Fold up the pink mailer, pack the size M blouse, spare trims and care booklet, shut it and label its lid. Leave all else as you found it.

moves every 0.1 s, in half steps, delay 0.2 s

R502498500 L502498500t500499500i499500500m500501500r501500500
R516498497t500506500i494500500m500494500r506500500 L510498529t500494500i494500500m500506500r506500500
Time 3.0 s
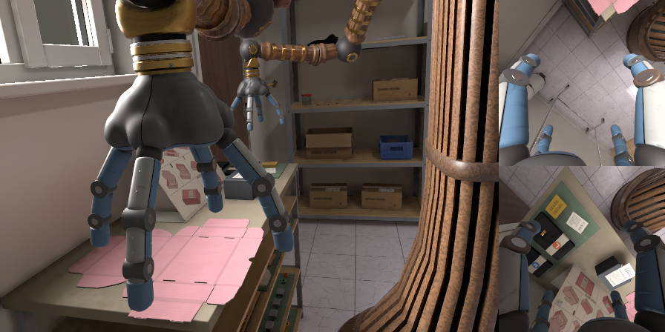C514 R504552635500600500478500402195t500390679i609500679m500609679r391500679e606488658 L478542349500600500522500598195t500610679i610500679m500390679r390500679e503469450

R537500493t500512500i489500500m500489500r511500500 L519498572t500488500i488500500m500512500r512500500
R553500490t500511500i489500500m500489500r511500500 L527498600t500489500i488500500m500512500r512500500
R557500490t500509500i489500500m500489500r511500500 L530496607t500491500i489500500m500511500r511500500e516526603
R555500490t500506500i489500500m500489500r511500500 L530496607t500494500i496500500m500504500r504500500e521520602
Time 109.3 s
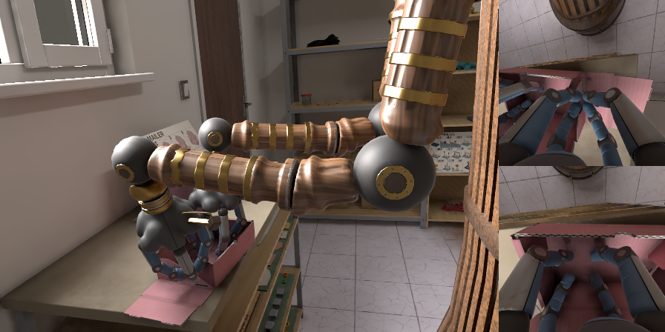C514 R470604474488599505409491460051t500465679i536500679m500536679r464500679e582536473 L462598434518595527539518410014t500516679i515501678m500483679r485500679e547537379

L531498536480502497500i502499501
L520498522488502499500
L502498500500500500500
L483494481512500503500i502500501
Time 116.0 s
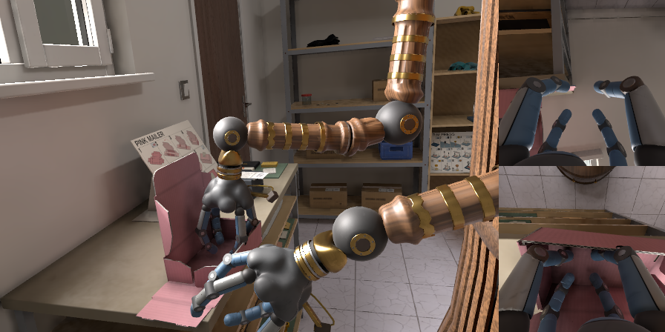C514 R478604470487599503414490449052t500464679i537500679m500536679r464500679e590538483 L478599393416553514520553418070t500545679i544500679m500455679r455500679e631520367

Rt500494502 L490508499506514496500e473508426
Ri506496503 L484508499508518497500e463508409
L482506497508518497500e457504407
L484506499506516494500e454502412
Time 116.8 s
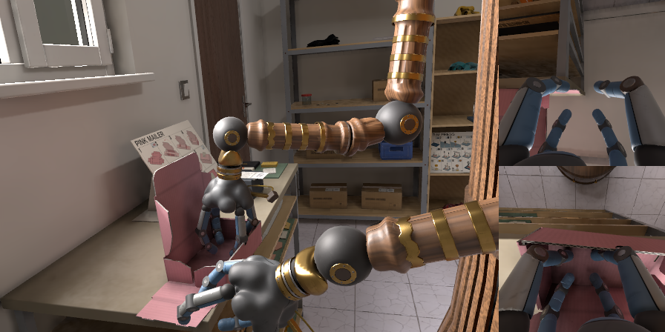C514 R478604470487599503414490449052t500464679i537500679m500536679r464500679e590538483 L473603393425555536506560420070t500545679i544500679m500455679r455500679e615521336

Rt500495502 L488506499506514496500
L488506499506514496500
L488506501506514496500
L488506501506514496500
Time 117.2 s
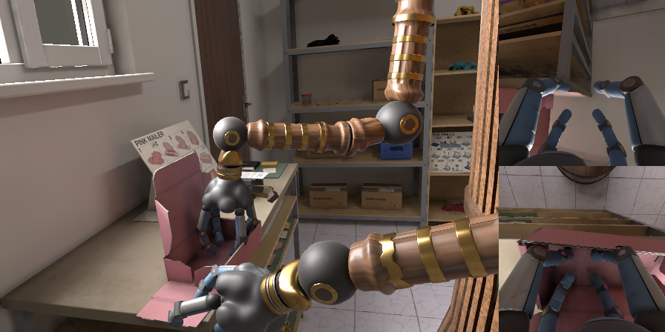C514 R478604470487599503414491449052t500464679i537500679m500536679r464500679e590538483 L470604393431556546499563423070t500545679i544500679m500455679r455500679e601518318

L488506499504514496500
Ri504496502 L488506499504514496500
L488506499506514496500
L486504501506514496500
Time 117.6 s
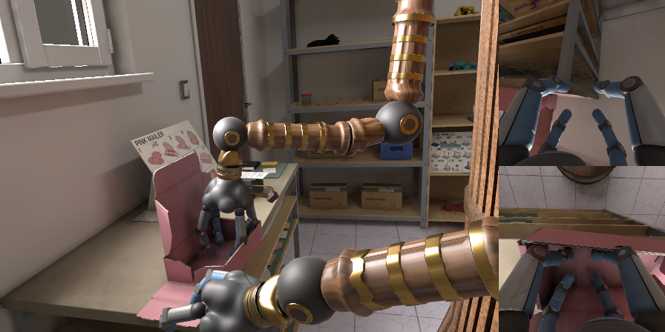C514 R478604470487599503414491449052t500464679i537500679m500536679r464500679e590538483 L467606393438556555493567426070t500545679i544500679m500455679r455500679e582511303

Rt500496502 L480504503504512498500
L477506506504512498500
Ri503496502 L475504510504510498500e393464480
L471502514e424480498
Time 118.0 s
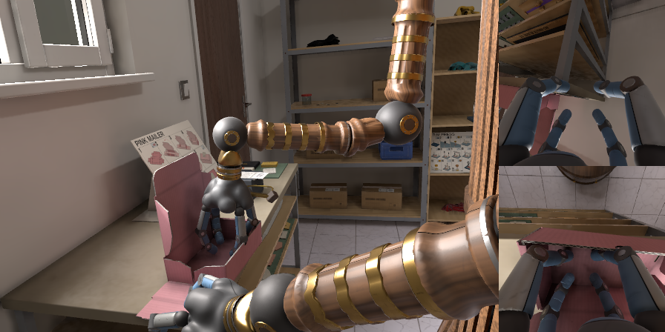C514 R478604470487599503414491449052t500464679i537500679m500536679r464500679e590538483 L463608394445554563488570430070t500545679i544500679m500455679r455500679e557502293

L469502516e455498509
L469500516e469506512
L481490513e489504507
L494476506e510498497
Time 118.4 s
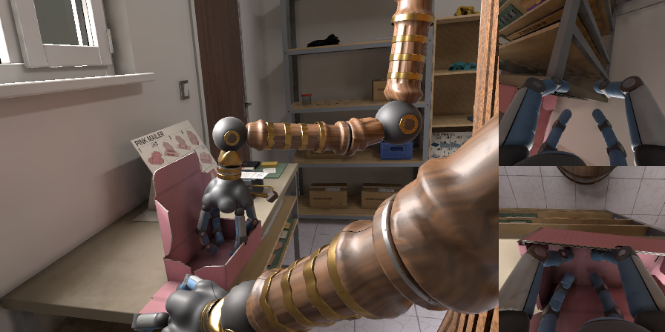C514 R478604470487599503414491449052t500464679i537500679m500536679r464500679e590538483 L456608397447554565486571431070t500545679i544500679m500455679r455500679e545500294

Ri502496502 L500466502498500500500e523498492
L504464504e529500492
L503458512500502498500e530502496
L503452520498502496500e530504498
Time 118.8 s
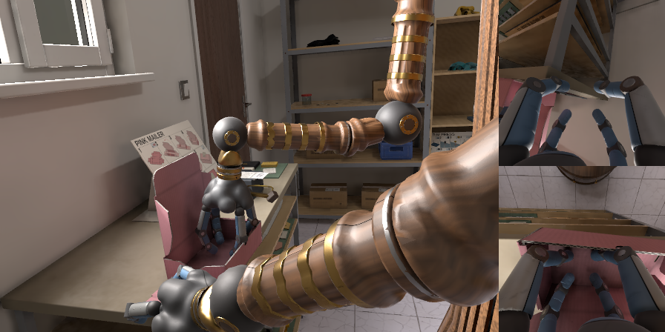C514 R478604470488599503414491449052t500464679i536500679m500536679r464500679e590538483 L455602398447555565487570430070t500545679i545500679m500455679r455500679e550500293

L504448528498506494500e507496492
L499446534499510492500e473480486
L497450544499514486500
L494452552501516480500e411458487
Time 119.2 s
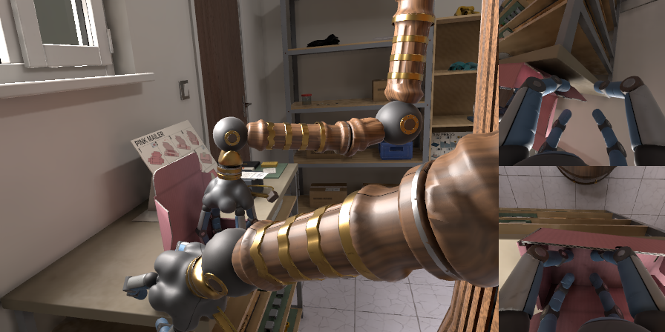C514 R478604470487599503414491449052t500465679i536500679m500536679r464500679e590538483 L456592403452558566486570430070t500545679i546501679m500455679r455500679e553500292

L496460556502514474500i498498499e420474502
Rt500496502i502495501 L497468562502510470500i498497499e444504522
L503476564502506466500e469534540
L509484565503504464500e484552553
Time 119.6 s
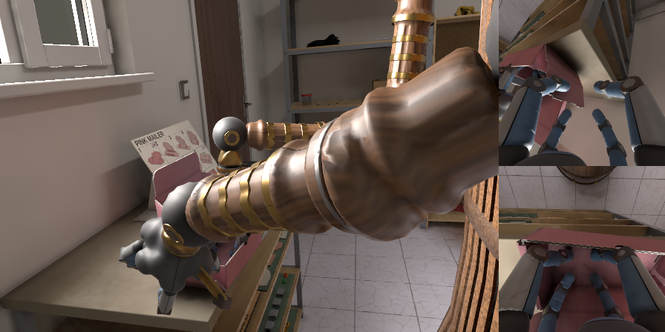C514 R478604470488599503414491449052t500464679i536500679m500536679r464500679e590538483 L455584414471565570493572431070t500545679i545501679m500455679r455500679e538496293

L513494563501502464500e489558561
L515502563501500466500e478546559
L516512557500498470500e476538554
L514518549498496472500i503497502e488540555
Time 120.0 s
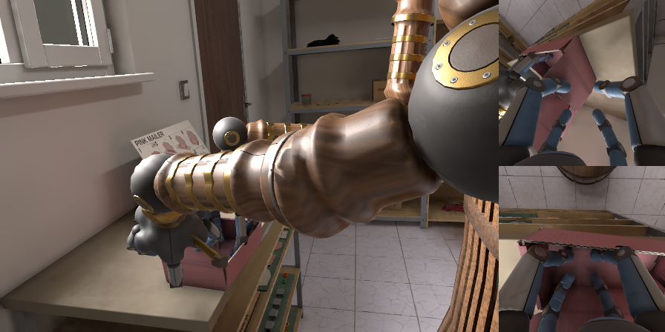C514 R478604470488599503414491449052t500465679i536500679m500536679r464500679e590538483 L458582428490569571511572431070t500545679i542501677m500455679r455500679e534507305

Ri504499502 L511526535498494470500i508495503e496544558
L505532514496494470500i511494505e498540556
Ri505501502 L497534490494494467500i512495505e485524543
Ri506502502 L494536475495494466500i512498505
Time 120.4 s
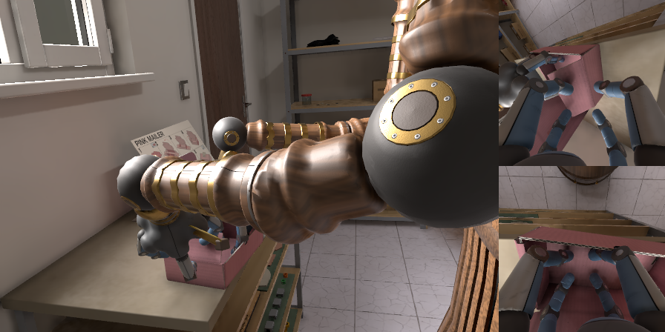C514 R478604471488599504414492449052t500465679i534496679m500536679r464500679e590538483 L460587433505571570529566431070t500545679i539499676m500455679r455500679e532515316

L494530477496496476500i510501504
Ri507503502 L499516490497498490500i508502503
L502506498
Ri507504502 Li505503501
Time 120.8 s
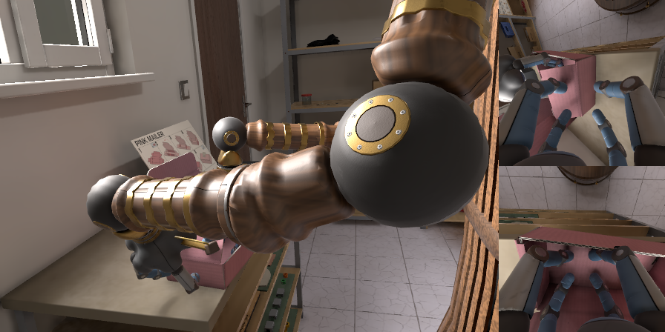C514 R478604471488599504414492449051t500465679i534497679m500536679r464500679e590538483 L459591429517570569542558430070t500545679i547494680m500455679r455500679e528515320

Rt500495502i508505502 Li504504501
Li503505501e511512511
Ri508505502 Li503506500e526528528
Rt500494502i509505502 Li502507500e535536539
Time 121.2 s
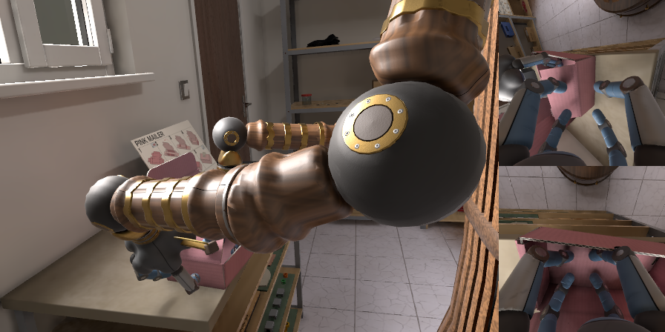C514 R478605471488599503414492449051t500465678i534498678m500536679r464500679e590538483 L459591429517571569542558430070t500545679i547496680m500455679r455500679e529516321

Ri509505502 L502504502i502507500e537538545
Ri509506502 Le535536549
Ri510506502 Li502504501e532534551
Rt500493503 Le530532552
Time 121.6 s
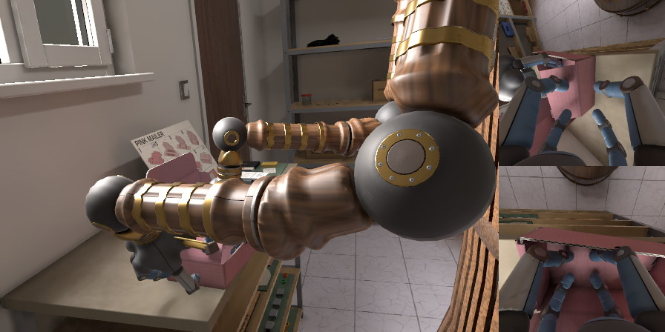C514 R478605471488599503414491449051t500466678i534499678m500536679r464500679e590538483 L460591429517570569542558430070t500545679i546501679m500455679r455500679e537524330

Ri510506503 Li501502501e528530552
Li501501501e526526554
Ri510505503 Li501500501e524524556
Ri511505503 Li502499501e522522558
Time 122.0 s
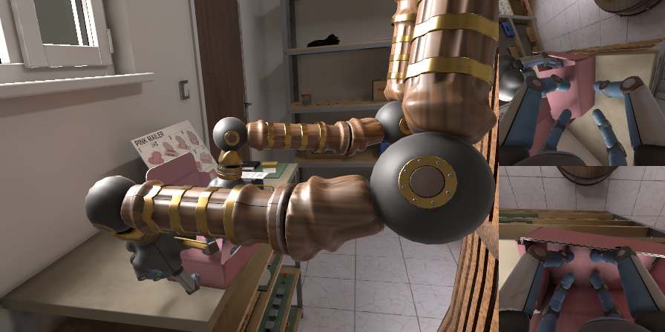C514 R478605471488599503414491449051t500466678i535500678m500536679r464500679e590538483 L460591429517570569542558430070t500545679i545503679m500455679r455500679e543530341

Rt500492504 Le520520558
Li502498501e518516555
Ri511505503 Le514514551
Ri511505503 Li501498501e513512547
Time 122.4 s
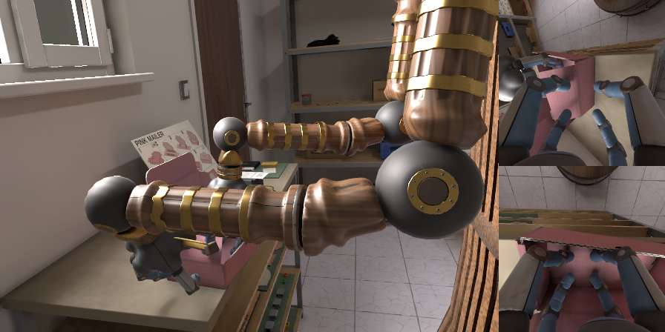C514 R478605471488599503414491449051t500466678i535500679m500536679r464500679e590538483 L460591429517570569542558430070t500545679i545502679m500455679r455500679e547535353

Li502497501e511510543
Le507506537
Rt500492503i511504503 Li502497501
Li502497501
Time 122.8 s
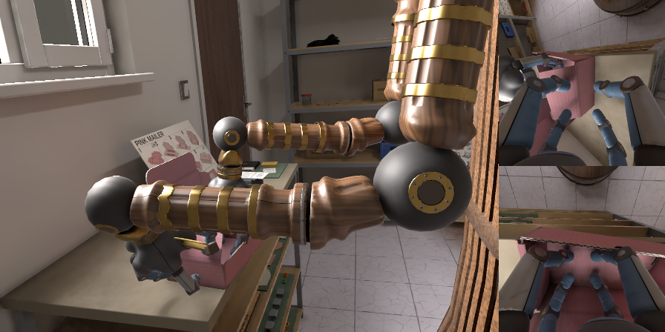C514 R478604471488599503414491449051t500465679i536501679m500536679r464500679e590538483 L460591429517571569542558430070t500545679i545502679m500455679r455500679e550536361

Li502496501
Rt500491503
hold
Li502496501
L497508512503500510500
Ri511503503 L494514522509502519500e519506513
L496520528510502523500i502496502e523506518
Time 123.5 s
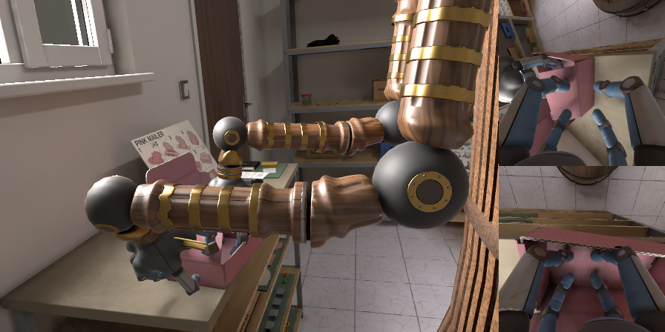C514 R478604471488599502415491449051t500465678i536500679m500536679r464500679e590538483 L460592429517571569541558430070t500545679i545501679m500455679r455500679e550537362

L496526526506500523500
Rt500492503 L500532526498498522500i504497503
L500534526489494519500i504500503
L501528520477490512500i503502502e540504631
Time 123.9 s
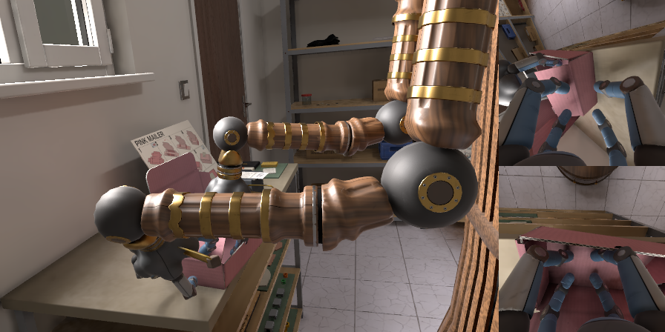C514 R478604471488599502415491449052t500465678i536500679m500536679r464500679e590538483 L459594432510567574531568434070t500545679i544496678m500455679r455500679e556538369

L503526514467490508500i500510503
L505528510462490505500i498514503e526494584
L503526508458490503500i498519503m500499501e521492572
L503520508458492501500i496521501e512494551
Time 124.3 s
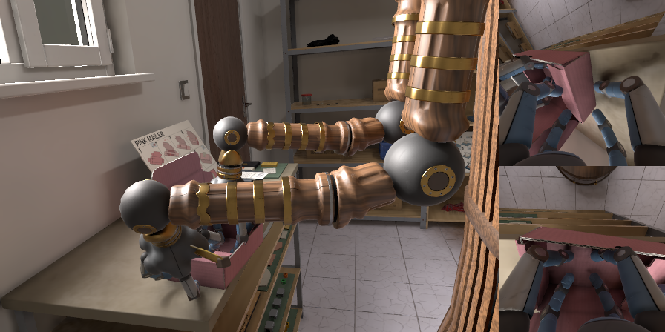C514 R478604471488599502414491449051t500465678i536500679m500536679r464500679e590538483 L460598435502577564530560426069t500545679i548483679m500456678r455500679e563538390

L503510508460494499500i497513499e504496522
L504508506460494499500t500503501i497510499e498498504
L504506504460496501500i498507499e491500489
L506508504462496501500t500502501i498505499
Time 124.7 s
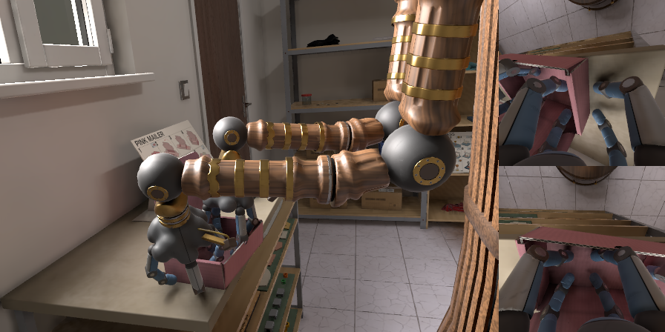C514 R478604471488599502414491449051t500465678i536500679m500536679r464500679e590538483 L461602437501592540536537414068t500543678i546501680m500456679r455500679e564537396

L506510502462496503500i499503499
Ri510502502 L504510502464498505500t500499500i499502499
Rt500493503 L504512504465498507500i500501499
Ri509502502 L502508502475498506500i500500499
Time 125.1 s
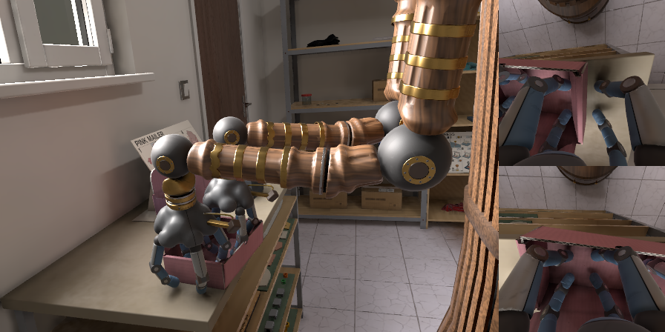C514 R478604471488599503414491449052t500464679i537501679m500536679r464500679e590538483 L462604437499599513538513409071t500546679i544505679m500455679r455500679e563537398

Rt500493503 L502502500488500503500i500499500
hold
Rt500493503 L500504498i501498501
Ri508501503 Li501497501m499499499
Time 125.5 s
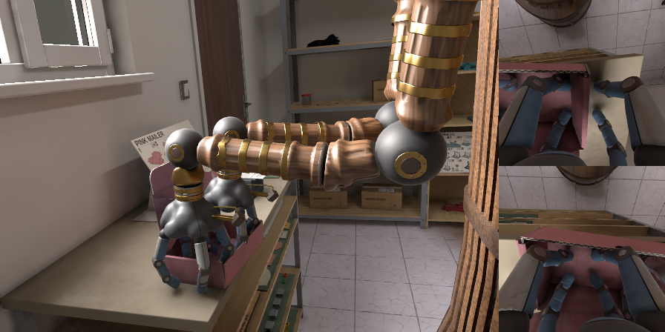C514 R478604471488599503414491449052t500465678i537501679m500536679r464500679e590538483 L462605437495600499539501408070t500545679i544504678m500455679r455500679e563536401

Lt500498500i502496501m500501499r502500500
R502514498502500502500 L498504498t500497499i498497500m500505499r505500499
R500514498500500500500 L496504496498500502500t500494498i494497498m500509497r508500497
R500516498498500498500t500494503i508500503 L496506496i493498498m500509498r508500497
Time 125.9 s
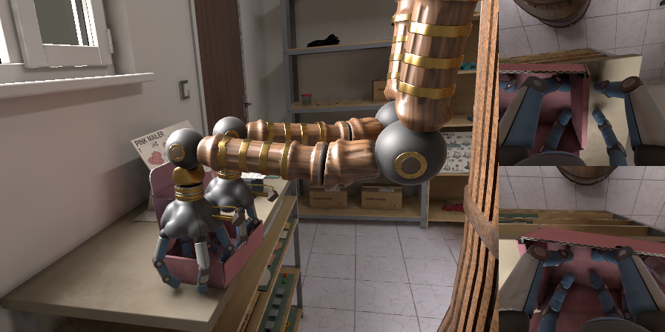C514 R478604471488599503414491449052t500464679i537501679m500536679r464500679e590538482 L462605437496600499538501408069t500544679i544503678m500455678r456500679e563536401

R500516498498500496500 L498506498498498502500r505500498
R500516500498500496500 L500504500t500498500i495499500m500506499r503500500
R500516500498500496500e493498483 Lt500499500i496499500m499505499
Ri507500502e497498490 L500504498i498499500m499504499
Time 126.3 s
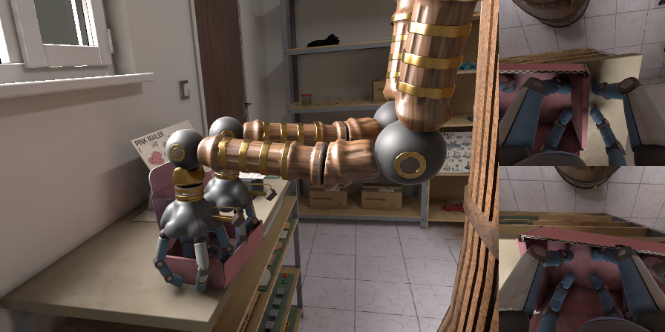C514 R478605471493600501414494449052t500464679i537501679m500536679r464500679e587537478 L462605437495600498539500408058t500538677i539501676m501461677r464500676e563536401

L498508498
hold
Ri506499502 Lt500498500i497499501m499504499r502500500
hold
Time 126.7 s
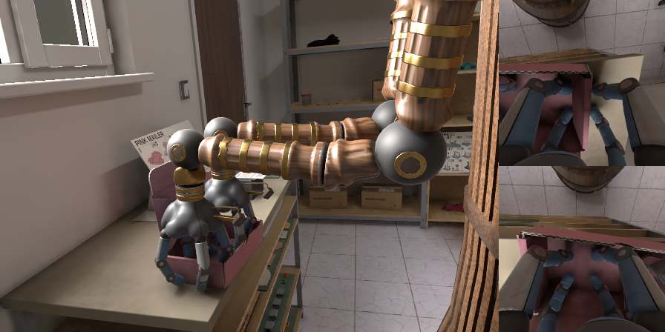C514 R478605471495600501414496449052t500464679i537501679m500536679r464500679e585536476 L462606437495600498539500408055t500538677i538501676m501463677r465500677e563536401

hold
Rt500495502i505499502 Lt500498500i497499501m500505499r501500500
Li496499501r501500500
Ri505498502 Li496499500m500506499r501500500
Lt500499500r502500500
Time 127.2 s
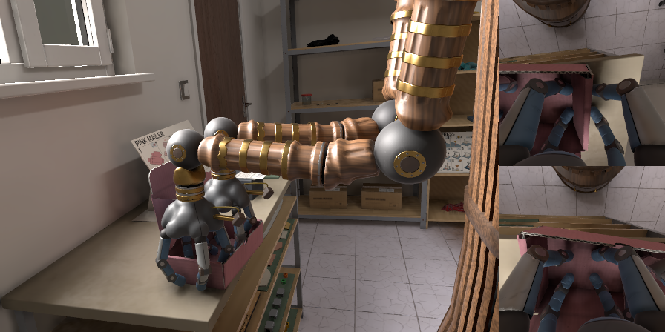C514 R478605471495600501414496449052t500464679i537501679m500536679r464500679e585536476 L463605437495600498539500408051t500535677i537502676m500464678r467500677e563536402

Ri504498502 Lt500499500i496499500
Lt500499500m500506499
L498508494498500502500t500499500i495498500r501500500
Lt500499500m500506498r501500500
Ri503498502 Lt500499500m500506498r502500500
Rt500496502 L496508494t500499500m500507498
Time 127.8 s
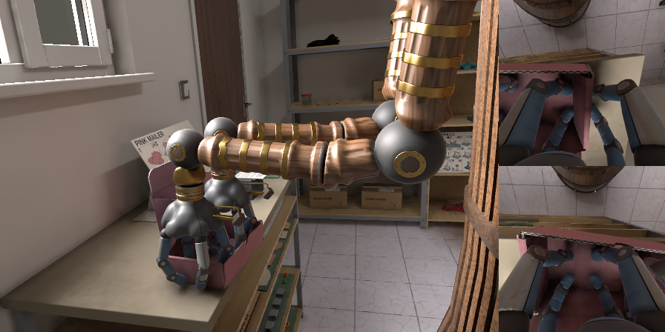C514 R478605471495600501414496449052t500464679i537501679m500536679r464500679e585536476 L463605437495600498538500408049t500533677i536502677m500465678r469500677e563536401

Ri503497502 Lt500499500i495498500
Lt500499500
Ri502497502 Lt500499500i495499500
Lt500499500i495499499m500507498r501500499
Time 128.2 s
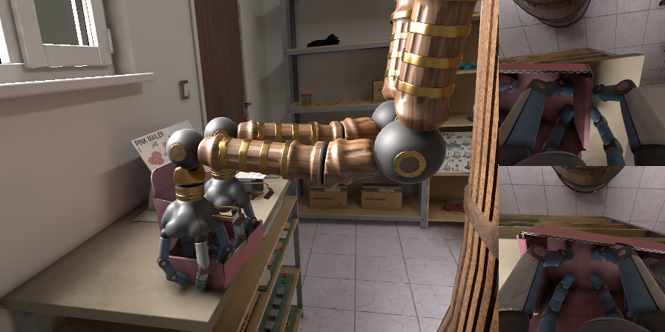C514 R478605471495600501414496449052t500464679i537500679m500536679r464500679e585536476 L462605438495600498539500408046t500531677i534501677m500466678r471500677e563536402

Lt500499500
Rt500497502 Lt500499500i495499499
Lm500507498r501500500
hold
hold
Ri502497501 Lt500499500i494499499m500508498
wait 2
Rt500497501 Lr501500500
Ri501497501
Lt500499500i494499499
hold
L497508490m500508497r502499499
Rt500498502 Lt500498499i492499498m500510497r504499499
Ri501496501 L497508488i491499498m499511496
L497508488t500498499
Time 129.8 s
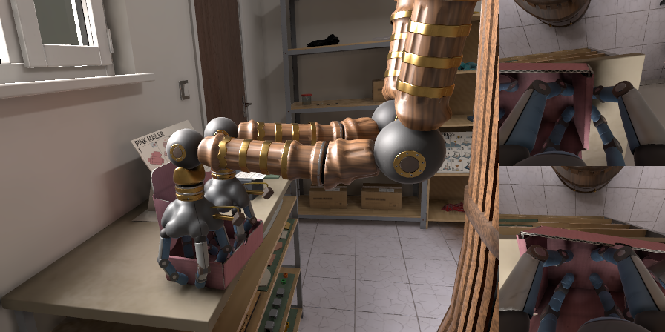C514 R478605471495600500414496449052t500464679i536500679m500536679r464500679e585536476 L462605437495600498539500408043t500529677i534500677m501466679r473500676e563536402

L497508486t500498499i490500497m499512495r504500498
Rt500497501 L495508486t500497499i489500497m499513495r505500498
Ri501497500 L495508486t500496499i488501496m499515494r506500497
Li487501495m498516493r506500497
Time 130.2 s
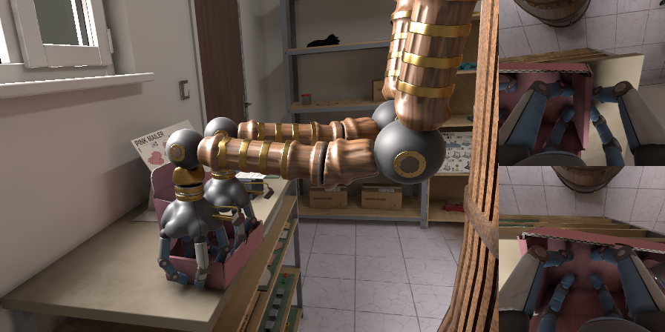C514 R478605471495600501414496449051t500465679i536499679m500536679r464500679e585536476 L462605437495600499539500408041t500527676i532499677m501467679r475500676e563536401

Lt500497498i486501495m498517493r507500497
Ri501499501 Lt500497498i486502494r507500497
Lt500496498i486502495m498515494r507499497
Rt500496502 L497506488t500496498i486502494m498515493r507499496
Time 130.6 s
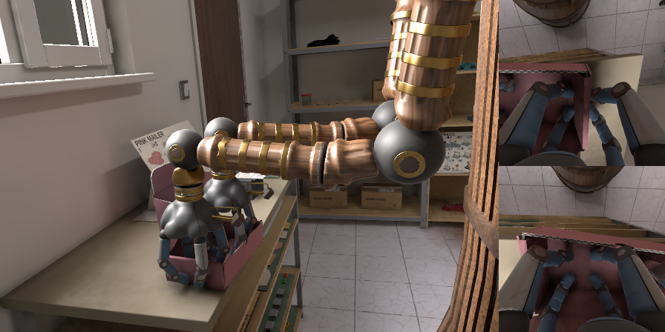C514 R478605471495600501414496449051t500465678i536499679m500536679r464500679e585536476 L462606437495600498539500408034t500524675i530499676m502470677r478501674e563536401

Ri501499501 Lt500495498i486502494r508499496
Li485502493m498515493r509499495
Ri501500501 Lt500495497m497515493r510499495
Lt500495497i485503493m497515493r510499495
